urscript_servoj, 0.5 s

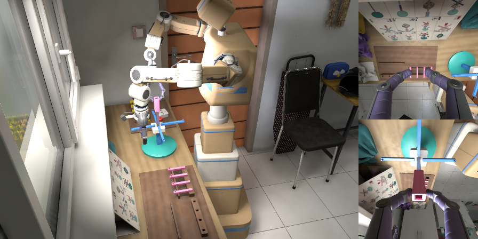R joints 106 2 -109 89 -45 22 -6, 359 55 336, -10 42 -90, -98 -20 2, 22, tips 0 -18 146, 0 21 146. L joints 122 49 -128 92 -76 20 -129, 407 419 350, 1 0 -100, 21 -98 0, 27, tips 0 22 146, 0 -22 147. Torso joints 599. Base. Camera 292 1483 1177, -3 -82 -57, -100 4 -1
servoj([1.8530, 0.0299, -1.9051, 1.5500, -0.7879, 0.3756, -0.1017]) # right
rq_move(210) # right
set_thumb([0.000, -0.018, 0.146]) # right
set_index([0.000, 0.021, 0.146]) # right
servoj([2.1369, 0.8483, -2.2401, 1.6015, -1.3228, 0.3446, -2.2573]) # left
rq_move(201) # left
set_thumb([0.000, 0.022, 0.146]) # left
set_index([0.000, -0.022, 0.147]) # left
set_torso([0.599])
set_base([0.000, 0.000, 0.0000])

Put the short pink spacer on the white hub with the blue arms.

servoj([1.7226, 0.0045, -1.9751, 1.5012, -0.7316, 0.2839, -0.1688]) # right
rq_move(239) # right
set_thumb([0.000, -0.006, 0.141]) # right
set_index([0.000, 0.002, 0.139]) # right
servoj([2.1365, 0.8475, -2.2401, 1.6005, -1.3228, 0.3451, -2.2575]) # left
rq_move(199) # left
set_base([0.000, 0.000, 0.0005])
